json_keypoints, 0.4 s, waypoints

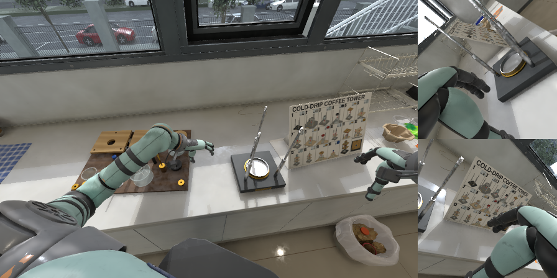R 398 -226 1117, 0 0 -100, 100 0 0, 81, tips 13 -10 103, 18 89 104, 3 90 105. L 429 204 941, 14 -14 -98, -68 71 -20, 66, tips 13 0 105, 18 -78 105, 3 -78 105. Base. Head 22 45. Camera 94 31 1454, 62 27 -74, 38 -93 -2
{"right": {"points": [398.4, -226.2, 1237.4, 347.8, -226.1, 1117.5, 448.4, -226.1, 1117.3], "thumb": [12.6, -10.3, 103.3], "index": [17.8, 89.0, 104.3], "middle": [3.4, 89.6, 105.3]}, "left": {"points": [412.9, 221.1, 1058.4, 400.2, 234.6, 932.2, 458.6, 173.6, 949.2], "thumb": [12.6, 0.4, 104.6], "index": [17.6, -78.4, 105.2], "middle": [3.3, -78.4, 105.2]}, "base": [0.0, 0.0, 0.000], "head": [0.386, 0.781]}

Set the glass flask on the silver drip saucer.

{"right": {"points": [398.3, -225.8, 1237.5, 347.8, -225.8, 1117.6, 448.4, -225.8, 1117.4]}, "left": {"points": [359.0, 355.6, 1099.1, 334.7, 377.4, 975.8, 397.8, 318.9, 983.3], "thumb": [13.3, 0.8, 104.6], "index": [17.5, -78.6, 105.2], "middle": [3.4, -78.6, 105.3]}, "base": [0.0, -0.1, 0.000]}
